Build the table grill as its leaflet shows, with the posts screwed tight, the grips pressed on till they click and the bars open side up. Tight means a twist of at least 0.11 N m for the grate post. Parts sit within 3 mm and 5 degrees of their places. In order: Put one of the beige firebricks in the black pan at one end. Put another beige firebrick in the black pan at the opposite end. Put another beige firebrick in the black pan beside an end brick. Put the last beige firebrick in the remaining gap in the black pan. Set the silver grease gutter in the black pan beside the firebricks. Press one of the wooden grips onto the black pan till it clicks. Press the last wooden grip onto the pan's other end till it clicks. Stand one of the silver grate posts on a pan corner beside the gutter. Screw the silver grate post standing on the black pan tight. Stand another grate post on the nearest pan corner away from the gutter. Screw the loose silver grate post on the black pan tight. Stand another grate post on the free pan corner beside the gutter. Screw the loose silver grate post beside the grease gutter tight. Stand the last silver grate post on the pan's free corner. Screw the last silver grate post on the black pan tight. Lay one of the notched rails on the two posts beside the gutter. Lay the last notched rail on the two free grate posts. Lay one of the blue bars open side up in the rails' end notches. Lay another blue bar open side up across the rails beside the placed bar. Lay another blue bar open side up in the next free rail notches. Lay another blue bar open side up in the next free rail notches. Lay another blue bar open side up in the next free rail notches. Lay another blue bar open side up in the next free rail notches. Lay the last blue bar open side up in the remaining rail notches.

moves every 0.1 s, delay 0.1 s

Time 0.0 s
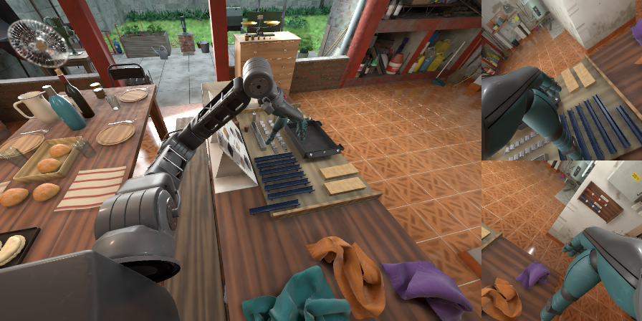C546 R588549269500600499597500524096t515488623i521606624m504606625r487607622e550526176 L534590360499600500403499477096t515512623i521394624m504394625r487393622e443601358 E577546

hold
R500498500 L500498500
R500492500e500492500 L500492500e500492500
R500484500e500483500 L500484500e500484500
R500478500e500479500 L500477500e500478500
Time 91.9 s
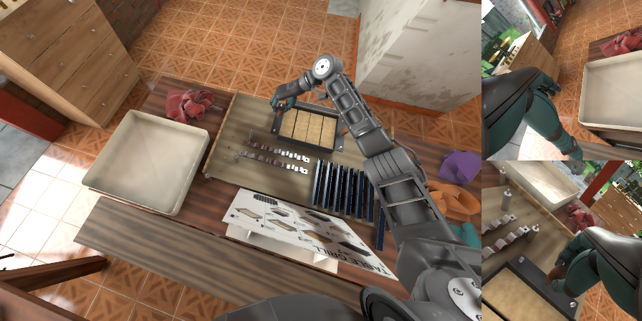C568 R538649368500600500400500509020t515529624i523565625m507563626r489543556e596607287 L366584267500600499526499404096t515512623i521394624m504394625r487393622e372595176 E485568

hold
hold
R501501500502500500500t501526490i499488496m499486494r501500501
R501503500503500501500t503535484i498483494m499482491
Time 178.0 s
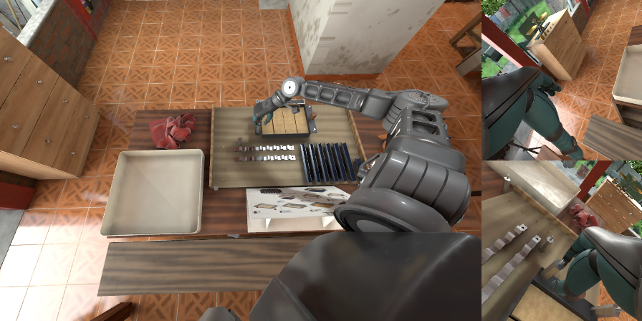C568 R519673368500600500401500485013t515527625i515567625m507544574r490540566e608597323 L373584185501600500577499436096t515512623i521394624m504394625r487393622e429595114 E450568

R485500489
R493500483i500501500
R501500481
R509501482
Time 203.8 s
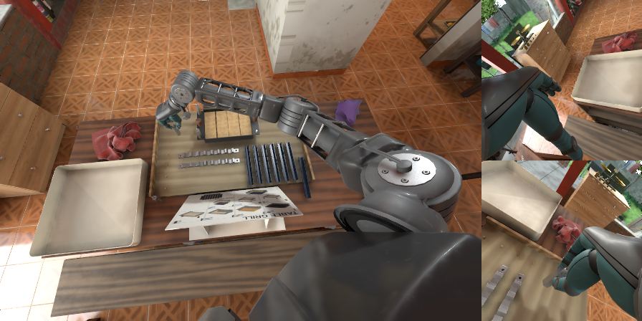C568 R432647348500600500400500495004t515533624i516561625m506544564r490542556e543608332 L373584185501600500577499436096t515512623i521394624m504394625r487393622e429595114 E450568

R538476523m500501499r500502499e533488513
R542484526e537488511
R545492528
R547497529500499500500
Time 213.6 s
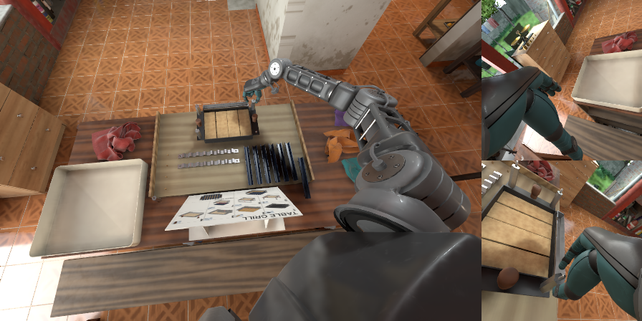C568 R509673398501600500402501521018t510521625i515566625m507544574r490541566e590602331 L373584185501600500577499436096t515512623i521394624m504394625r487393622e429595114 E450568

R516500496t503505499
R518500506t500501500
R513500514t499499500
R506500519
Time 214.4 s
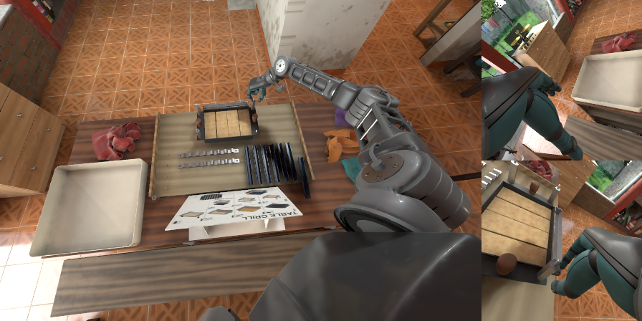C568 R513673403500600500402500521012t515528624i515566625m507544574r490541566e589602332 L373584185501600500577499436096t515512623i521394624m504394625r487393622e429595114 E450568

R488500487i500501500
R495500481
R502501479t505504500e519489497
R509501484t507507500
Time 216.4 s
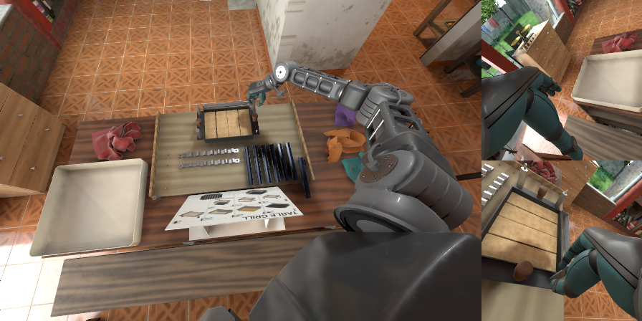C568 R515673395500600500402500521012t516529624i516568625m507544574r490541566e596598330 L373584185501600500577499436096t515512623i521394624m504394625r487393622e429595114 E450568

R499500522t499499500i499495499
R492500516i499493499
R483500503
R482500494i500500501
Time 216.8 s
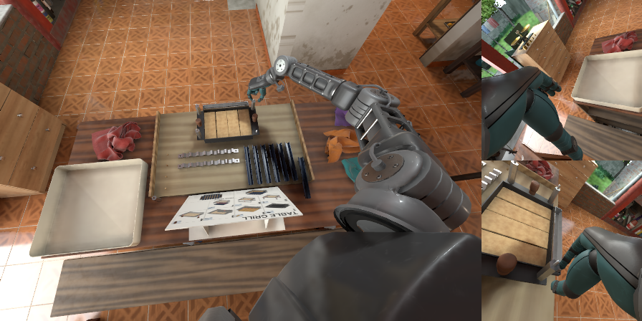C568 R514673403500600500402500521012t515527624i515566625m507544574r490541566e589602332 L373584185501600500577499436096t515512623i521394624m504394625r487393622e429595114 E450568

R488500487i500501500
R495500481
R502501479t505504500e519489497
R509501484t507507500
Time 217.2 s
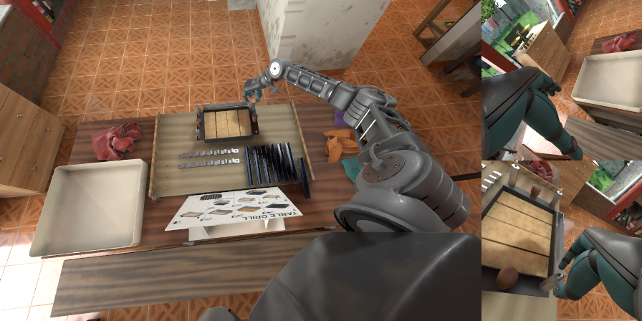C568 R509673397500600500402500521018t511522625i515566625m507544574r490541566e592600331 L373584185501600500577499436096t515512623i521394624m504394625r487393622e429595114 E450568

R516500496
R518499506t501501500
R512500514t499499500
R506500518
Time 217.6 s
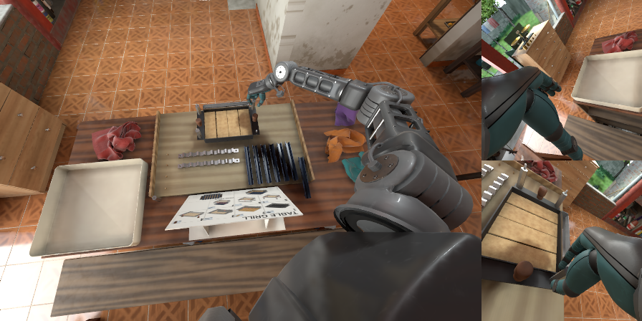C568 R514673395500600500402500521012t516528624i515568625m507544574r490541566e596598331 L373584185501600500577499436096t515512623i521394624m504394625r487393622e429595114 E450568

R498500517i499496500
R492500509i500493499
R492500502
R497500501i500499500
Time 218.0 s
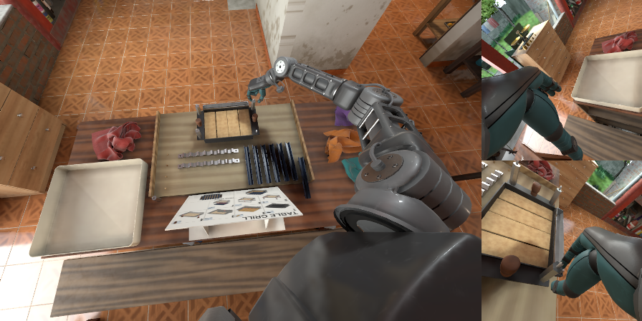C568 R513673401500600500402500521013t515527624i515567626m507544574r490541566e591601332 L373584185501600500577499436096t515512623i521394624m504394625r487393622e429595114 E450568

hold
Ri500501500
R497500500
R491500501
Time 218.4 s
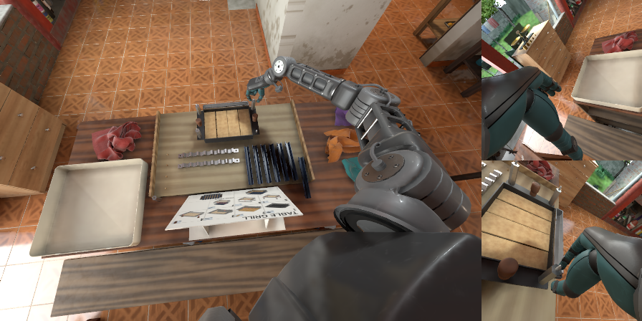C568 R513673401500600500402500521012t515527625i515566625m507544574r490541566e591601332 L373584185501600500577499436096t515512623i521394624m504394625r487393622e429595114 E450568

R487500499
R490500491
R494500483
R502500480t506506499
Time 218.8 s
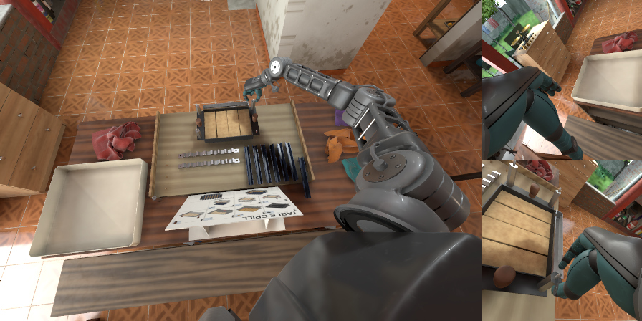C568 R509673400500600500402500521017t510522625i515566625m507544574r490541566e589602332 L373584185501600500577499436096t515512623i521394624m504394625r487393622e429595114 E450568

R509500484t507508499
R517500496
R518500506t500501500
R512500514t499499500
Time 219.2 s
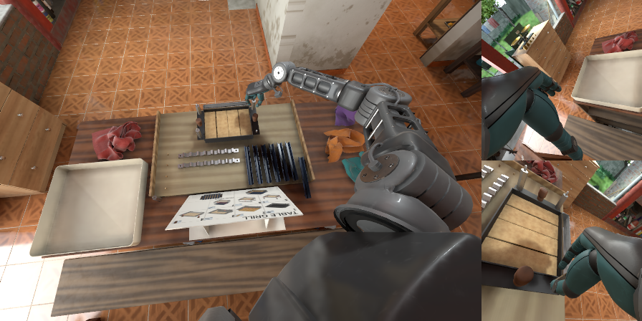C568 R514673395500600500402500521011t517529624i515566625m507544574r490541566e596598330 L373584185501600500577499436096t515512623i521394624m504394625r487393622e429595114 E450568

R505500519
R499500522t499499500i499496499
R492500516i499493499
R483500503i500497500
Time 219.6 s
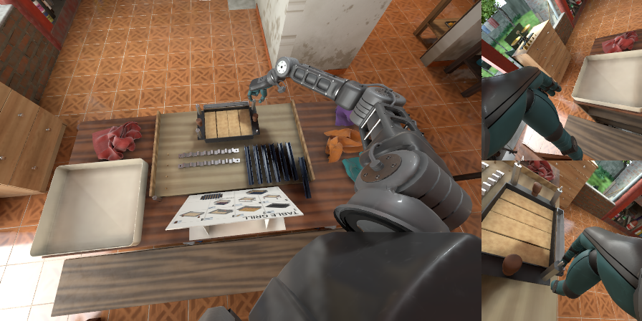C568 R515673402500600500402500521013t516528624i515568625m507544574r490541566e592601331 L373584185501600500577499436096t515512623i521394624m504394625r487393622e429595114 E450568

R482500494
R488500487i500501500
R495500481
R502501479t505504500
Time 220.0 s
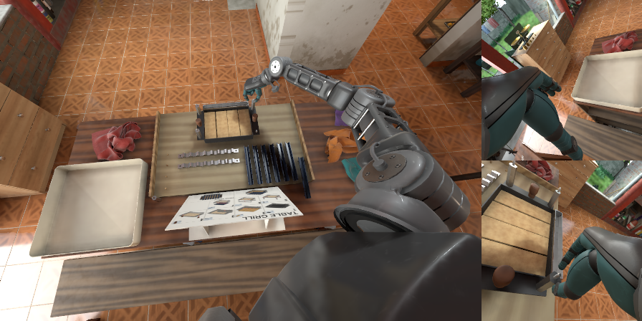C568 R509673401500600500402500521016t510524624i515566625m507544574r490541566e589602332 L373584185501600500577499436096t515512623i521394624m504394625r487393622e429595114 E450568

R509501484t507507500e519487497
R516500496
R518499506t501501500
R512500513t499499500
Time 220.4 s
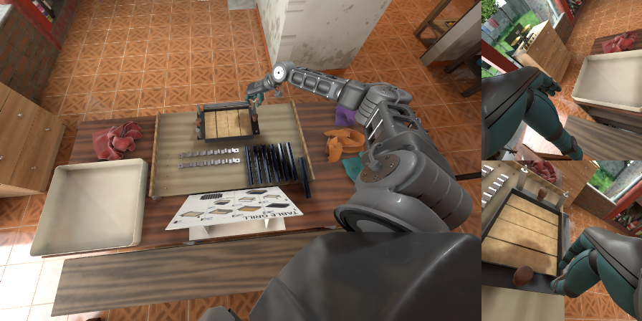C568 R513673395500600500402500521012t516528624i515566625m507544574r490541566e596598331 L373584185501600500577499436096t515512623i521394624m504394625r487393622e429595114 E450568

R506500519i500498500
R499500522
R491500516i500493499
R483500503
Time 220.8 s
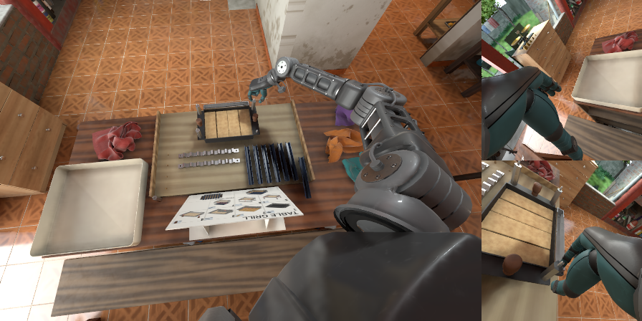C568 R515673402500600500402500521013t515527624i515569626m507544574r490541566e592600331 L373584185501600500577499436096t515512623i521394624m504394625r487393622e429595114 E450568

R483500494i500499500
R488500487i500501500
R494500481
R502501479t506504500
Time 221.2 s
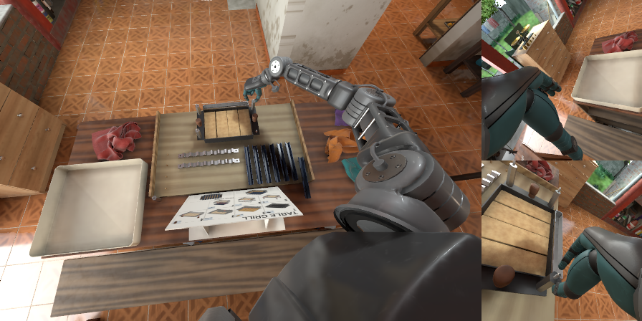C568 R509673400501600500402500521017t509522625i515566625m507544574r490541566e590601332 L373584185501600500577499436096t515512623i521394624m504394625r487393622e429595114 E450568

R510501484t508507499
R516500497
R517499506t500501500
R512500513
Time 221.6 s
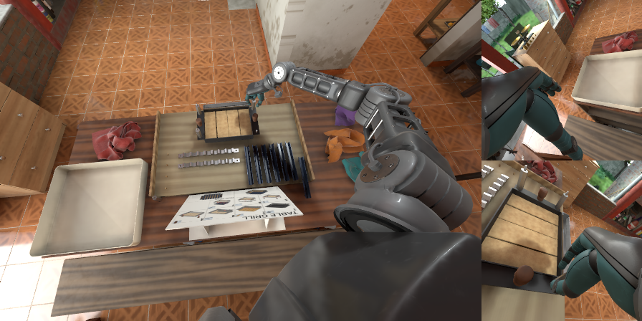C568 R514673395500600500402500521012t517528624i515567625m507544574r490541566e596598330 L373584185501600500577499436096t515512623i521394624m504394625r487393622e429595114 E450568

R506500518
R498500517i499495499
R492500509i499493499
R492501502
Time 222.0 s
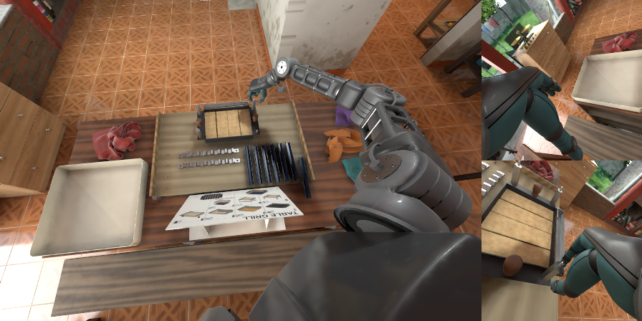C568 R515673401500600500402500521014t516528625i515569626m507544574r490541566e592600331 L373584185501600500577499436096t515512623i521394624m504394625r487393622e429595114 E450568

Ri500499500
hold
Ri500501500
R497500500
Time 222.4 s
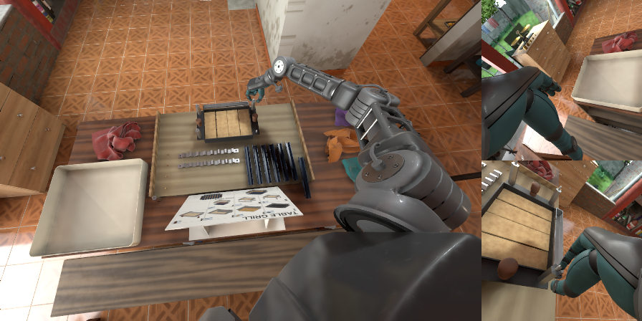C568 R513673401500600500402500521012t516528625i515566625m507544574r490541566e590601332 L373584185501600500577499436096t515512623i521394624m504394625r487393622e429595114 E450568

R491500501
R487500499
R489500491
R494500482t501503499
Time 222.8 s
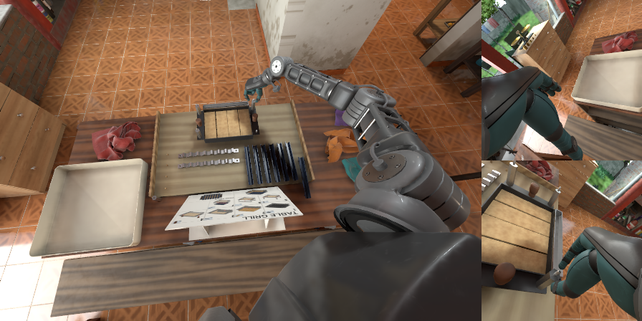C568 R510673401500600500402500521015t514524625i515566625m507544574r490541566e588602332 L373584185501600500577499436096t515512623i521394624m504394625r487393622e429595114 E450568

R502501480t504506499
R509500485t506508499e518487498
R516499496
R518499506t500501500
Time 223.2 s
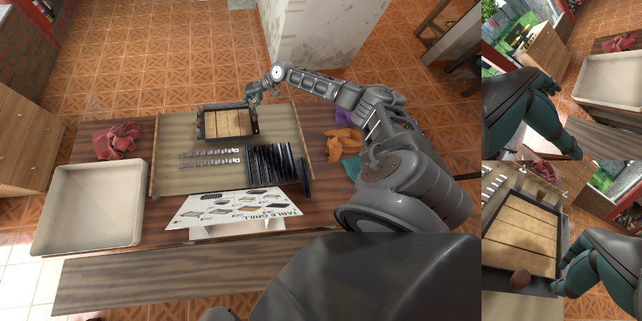C568 R512673395500600500402500521012t516528624i515566625m507544574r490541566e596598331 L373584185501600500577499436096t515512623i521394624m504394625r487393622e429595114 E450568

R512501513t499499500
R506501519
R500500522i499496499
R491500515i500493499
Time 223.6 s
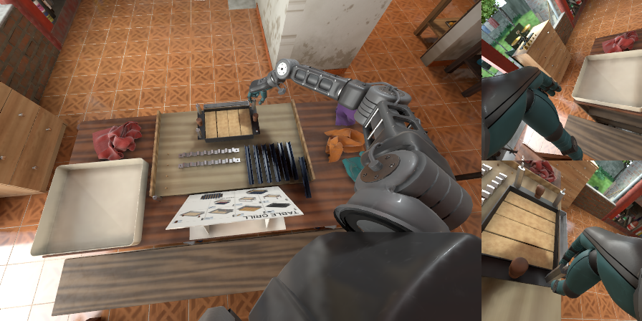C568 R515673399499600500402500521015t515528624i515572626m507544574r490541566e594599331 L373584185501600500577499436096t515512623i521394624m504394625r487393622e429595114 E450568

R482501503
R482501494i500499500
R488499487
R495500482i500501500
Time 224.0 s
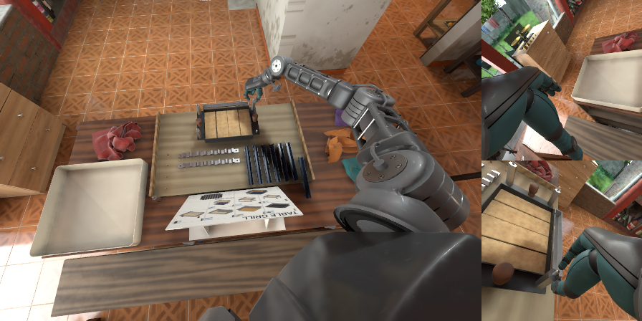C568 R509673401500600500402500521015t512525624i515566625m507544574r490541566e589602332 L373584185501600500577499436096t515512623i521394624m504394625r487393622e429595114 E450568

R504500484t506504500
R509500492t508507500
R508499504
R505500508t500501500
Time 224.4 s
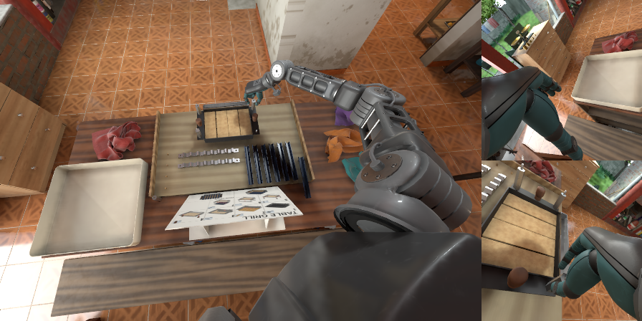C568 R511673397500600500402500521012t516528625i515566625m507544574r490541566e593600331 L373584185501600500577499436096t515512623i521394624m504394625r487393622e429595114 E450568

hold
R500501501
Rt499502500i500499500
Rt499505500i500496500
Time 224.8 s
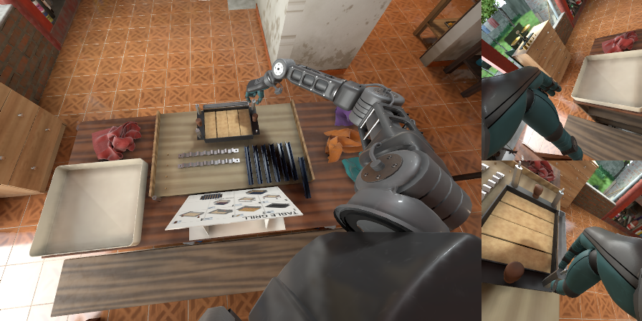C568 R512673399500600500402500521012t516528625i515566625m507544574r490541566e592600331 L373584185501600500577499436096t515512623i521394624m504394625r487393622e429595114 E450568

hold
Rt500505500i500496500
Rt500500499i500496500
Rt500504499i500498500
Rt502518494i503485495m500500498r500500499
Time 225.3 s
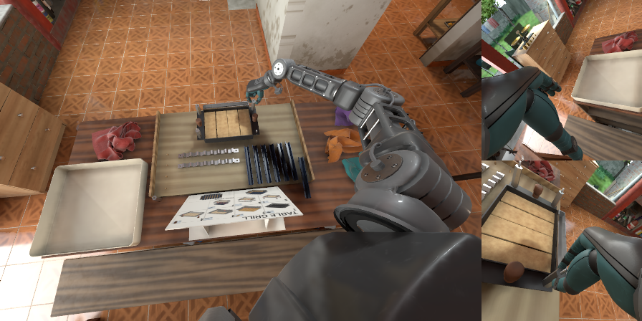C568 R512673399500600500402500521007t515531624i515562626m507544574r490541566e592600331 L373584185501600500577499436096t515512623i521394624m504394625r487393622e429595114 E450568

Rt503532487i505473487m500500497r500500497
Rt505537482i507467482m500500497
Rm500500497r500500497
R500499500t505536482i506467482m500500497r500500497
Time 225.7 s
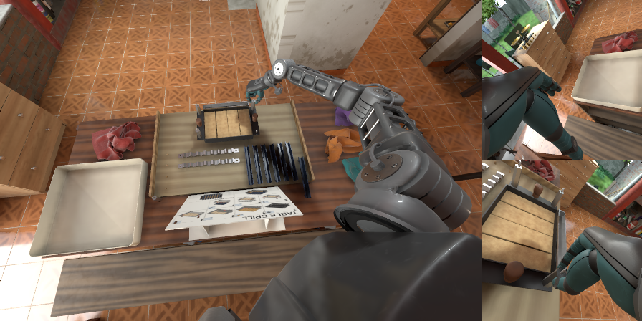C568 R512673399500600500402500521003t514534624i516560625m507544571r490541563e592600331 L373584185501600500577499436096t515512623i521394624m504394625r487393622e429595114 E450568

Rm500500497
Rm500500497r500500497
hold
Rm500500497r500501497
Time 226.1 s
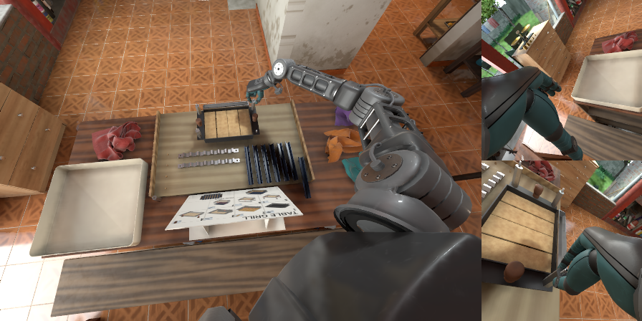C568 R512673399500600500402500521003t514534624i516560625m507544567r490541559e592600331 L373584185501600500577499436096t515512623i521394624m504394625r487393622e429595114 E450568

hold
Rt506536482m500500497
Rm500501498r500501499
hold
hold
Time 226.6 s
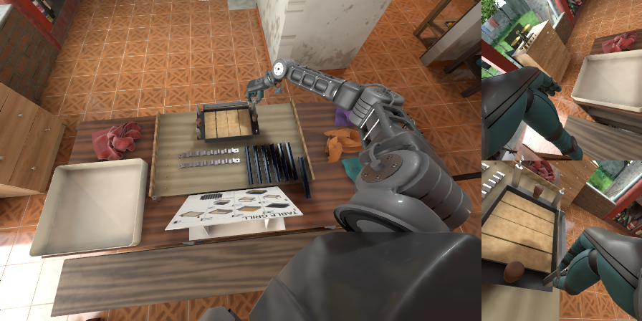C568 R512673399500600500402500521003t515534624i516560625m507545563r490542557e592600331 L373584185501600500577499436096t515512623i521394624m504394625r487393622e429595114 E450568

R500499501500512500500
R500499501500525500500
R500499501500529500500
R500499501500529500500
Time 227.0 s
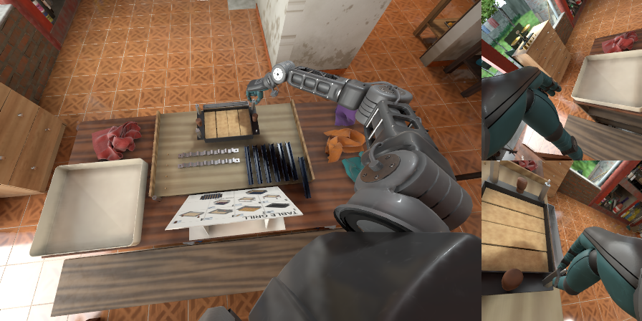C568 R512673399500600500410501543003t515534624i516560625m507545563r490543556e595598331 L373584185501600500577499436096t515512623i521394624m504394625r487393622e429595114 E450568

R500499501501529500500
R500499501501529500500
R500499501500529500500
R500499501500530501500
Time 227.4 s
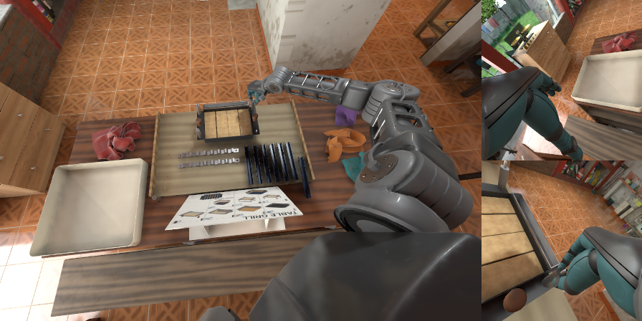C568 R512673398501600500436501577004t514534624i516560625m507545563r490543556e598595331 L373584185501600500577499436096t515512623i521394624m504394625r487393622e429595114 E450568

R501499501501530500500
R501499502501530500500
R501499502500530500500
R502499501500528499500t513536482i506468483
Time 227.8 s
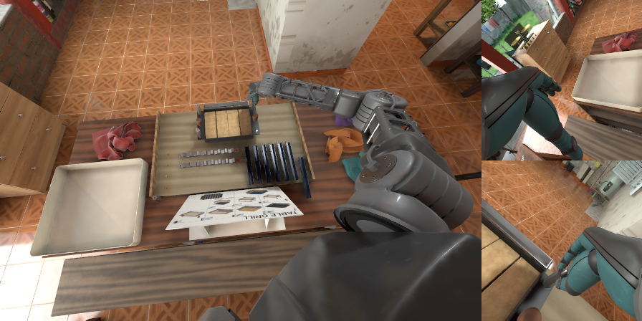C568 R512673398499600500481500598003t508535623i517560625m507545563r490543556e594604329 L373584185501600499577499436096t515512623i521394624m504394625r487393622e429595114 E450568

R502499501500521499500
R503499501500514499500t516536482
R503499501500511499500
R503499501500510499500t517536482
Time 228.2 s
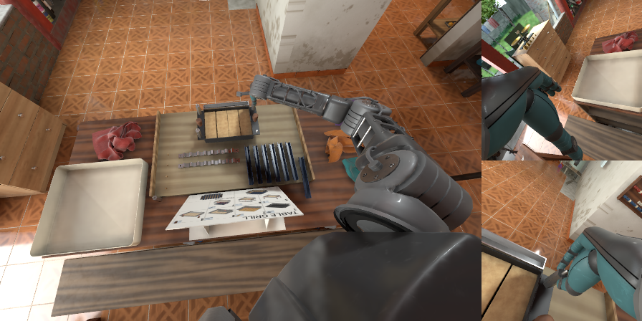C568 R511673399499600500503500600003t507535623i517560625m507545563r490543556e590608328 L373584185501600499577499436096t515512623i521394624m504394625r487393622e429595114 E450568

R501500500500499500500
Rt519536481
hold
Rt520537481
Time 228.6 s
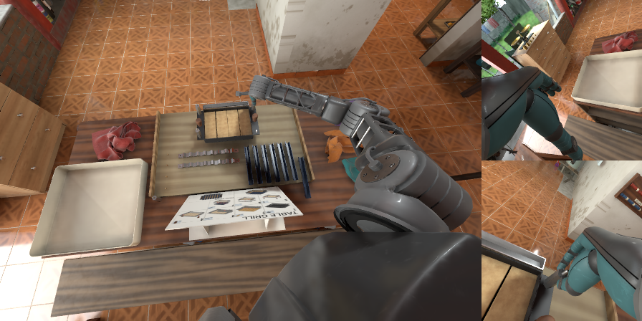C568 R511673399499600500504500600003t507534623i517560625m507545563r490543556e589609328 L373584185501600500577499436096t515512623i521394624m504394625r487393622e429595114 E450568

hold
Rt516533485i504472486
Rt508514496i501488496
Rt500499500i500501500
Rt500497500i499503500
Rt500496500i499505500
Rt504490500i499509500m500499504r500499504
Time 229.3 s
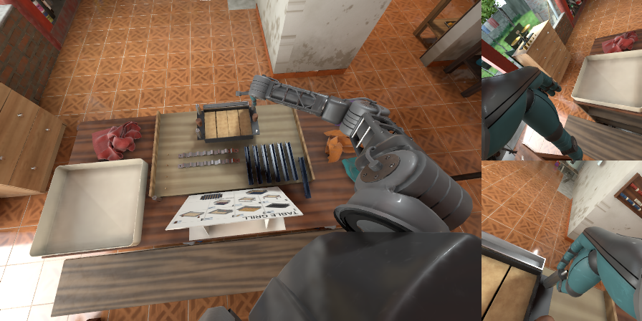C568 R511673399499600500504500600007t507531623i517563625m507545563r490543556e589609328 L373584185501600500577499436096t515512623i521394624m504394625r487393622e429595114 E450568

Rt506492500i499509500m500498507r500498506
Rt506495500i499503500m499498507r500498506
R500499500t504500500m499500506r500499505
R500488500t502501501m499501504r500500504
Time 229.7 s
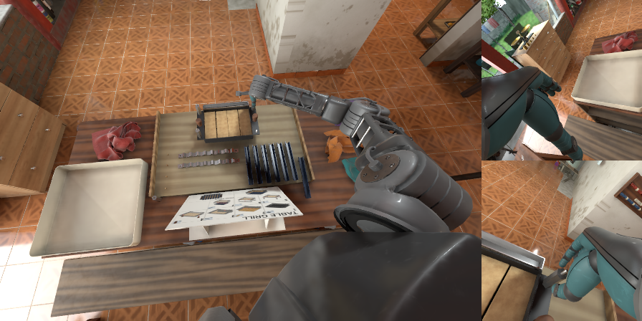C568 R512673399499600500504500600018t513523624i516570625m506543570r490540563e589609328 L373584185501600500577499436096t515512623i521394624m504394625r487393622e429595114 E450568

R499474500m500500502
R498464499m500500502
R496460496t501502500i499498500
R485469485500496500500t501505499i500496500
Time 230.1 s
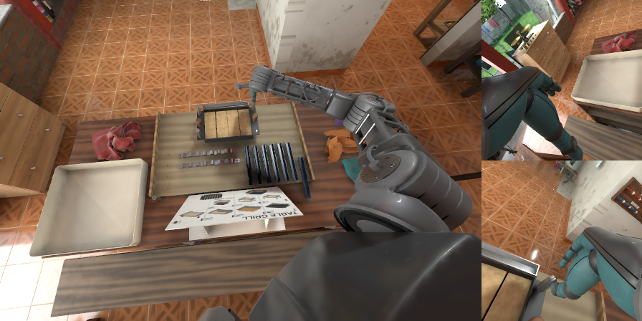C568 R511661398499600500504500600017t514524624i516570625m506543574r490541566e591606329 L373584185501600500577499436096t515512623i521394624m504394625r487393622e429595114 E450568

R473482472500491500500t501501500i500499500
R466493464499489500500t501505499i501496499
R465498462499488500500t500498500i499500500e489508500
R464500462500488500500e486509500
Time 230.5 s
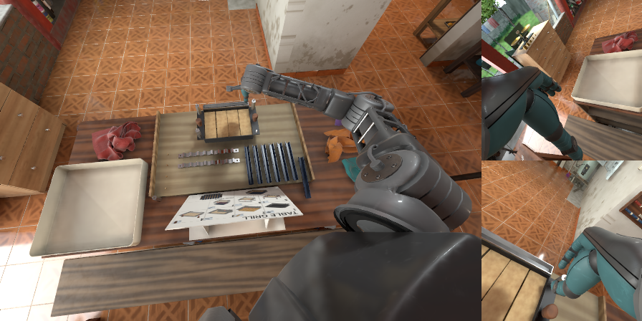C568 R500654386499600500491500600011t515528624i516566625m506543574r490541566e589605330 L373584185501600500577499436096t515512623i521394624m504394625r487393622e429595114 E450568

R464500462500489500500e483512499
R464501462500489500500e481514498
R464500462500488500500e479513498
R464500462499488500500
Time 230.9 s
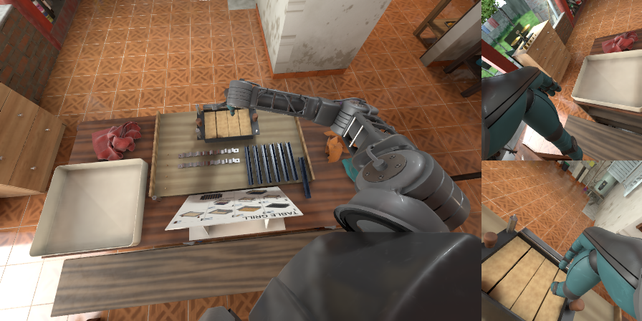C568 R484654369500600500474500597014t515526624i515568625m506543574r490541566e582610329 L373584185501600499577499436096t515512623i521394624m504394625r487393622e429595114 E450568

R464500461499488500500
R464500461500489500500
R464500462500489500500
R464500462500489500500
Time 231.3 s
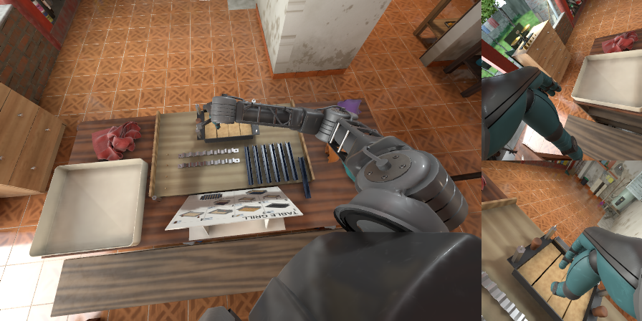C568 R468654351500600500458500591015t515526624i515568625m506543574r490541566e572616327 L373584185501600499577499436096t515512623i521394624m504394625r487393622e429595114 E450568

R464500462500488500500
R464501462499488500500e470507495
R464500462499489500500e469505494
R464500462500489500500e468505492
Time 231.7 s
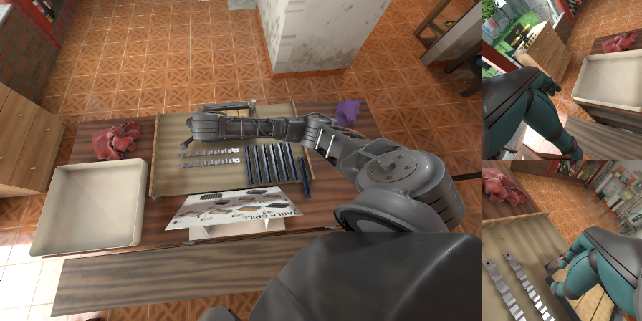C568 R453654334500600500442500582015t515526624i515568625m506543574r490541566e559621325 L373584185501600499577499436096t515512623i521394624m504394625r487393622e429595114 E450568

R464500462500489500500
R464500462500488500500
R464500462500488501500
R464500462499489501500
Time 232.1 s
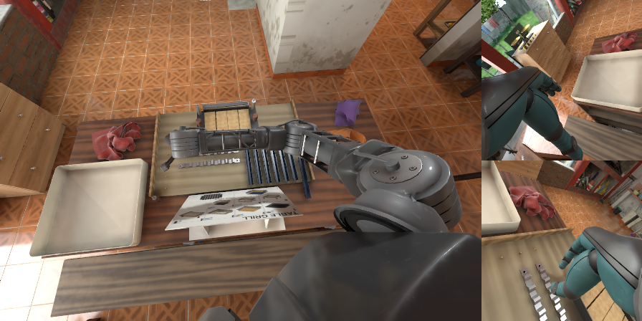C568 R437654317500600500429500570015t515526624i515568625m506543574r490541566e544623320 L373584185501600499577499436096t515512623i521394624m504394625r487393622e429595114 E450568

R465500462499489500500
R464499462500488500500e467496486
R464500462500488500500e467494486
R465500462500489500500e467494483
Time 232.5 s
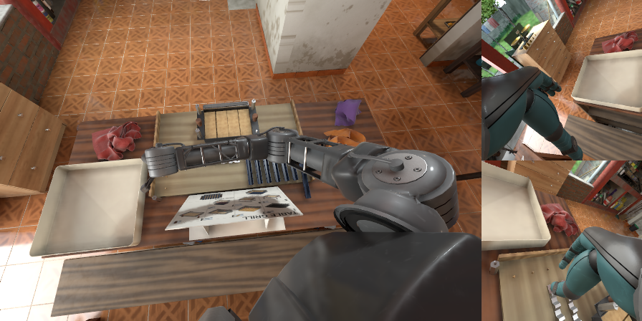C568 R422654300501600500418501557015t515526624i515568625m506543574r490541566e530623313 L373584185501600499577499436096t515512623i521394624m504394625r487393622e429595114 E450568

R465500462500489501500e468494481
R468506465500490501500
R473515471500491500500
R483526481500494500500
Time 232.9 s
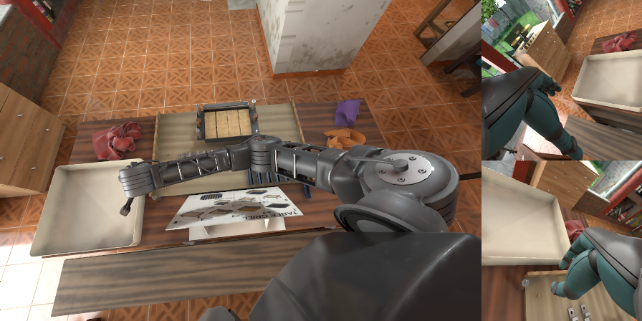C568 R407656284501600500410501543015t515526624i515568625m506543574r490541566e516620305 L373584185501600499577499436096t515512623i521394624m504394625r487393622e429595114 E450568

R493534492
R500539499
R501540501
R501536500
